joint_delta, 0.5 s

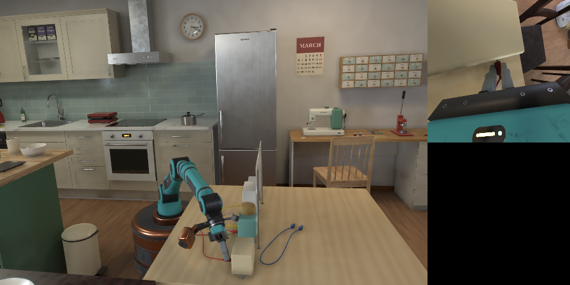R joints -11 51 44 4 44 111, 1226 241 46, 62 17 -76, 77 -27 57, 12. Base. Camera 2371 69 776, -97 12 -22, 13 99 -4

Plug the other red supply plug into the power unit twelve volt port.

R498505489497507498488 B500500500
